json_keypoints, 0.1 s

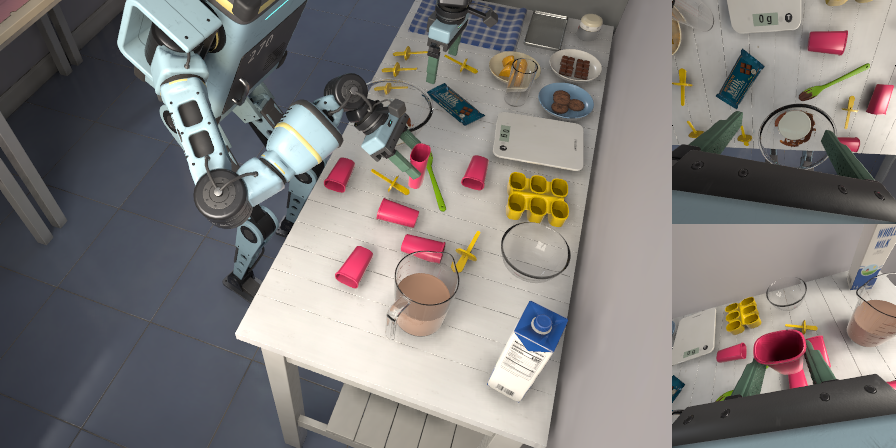R 556 -132 195, 76 13 -64, 16 -99 -1, 50. L 476 151 225, 0 0 -100, 0 -100 0, 110. Base. Camera 840 -916 1057, -32 52 -79, 86 52 -1
{"right": {"points": [464.9, -147.7, 271.5, 550.5, -98.1, 195.2, 561.4, -166.8, 194.5]}, "left": {"points": [475.8, 150.8, 345.5, 475.8, 85.7, 225.5, 475.7, 215.7, 225.4]}, "base": [0.0, 0.0, 0.000]}

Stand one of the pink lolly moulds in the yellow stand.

{"right": {"points": [464.4, -147.9, 271.9, 550.3, -100.2, 195.7, 560.7, -165.2, 195.0]}, "left": {"points": [475.4, 150.6, 345.7, 475.4, 85.6, 225.7, 475.3, 215.6, 225.7]}, "base": [9.2, 34.1, 0.037]}
